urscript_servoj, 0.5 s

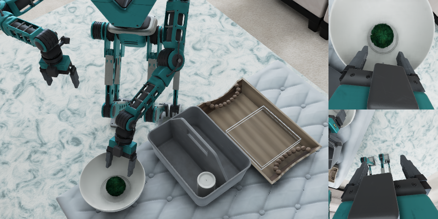R joints 83 40 -78 104 -94 99 -117, 444 -155 349, 0 0 -100, 0 -100 0, 94. L joints 45 2 -45 44 23 -51 17, 630 65 86, 48 -14 -87, -27 -96 0, 85. Torso joints 25. Camera 1312 432 1430, -58 -14 -80, -17 98 -5
servoj([1.4435, 0.6958, -1.3598, 1.8119, -1.6355, 1.7193, -2.0402]) # right
rq_move(0) # right
servoj([0.7779, 0.0330, -0.7906, 0.7704, 0.4063, -0.8832, 0.2918]) # left
rq_move(26) # left
set_torso([0.025])

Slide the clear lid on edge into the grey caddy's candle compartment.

servoj([1.4413, 0.6957, -1.3577, 1.8116, -1.6370, 1.7203, -2.0408]) # right
servoj([0.7850, 0.0406, -0.8159, 0.7691, 0.4244, -0.8775, 0.3030]) # left
set_torso([0.065])
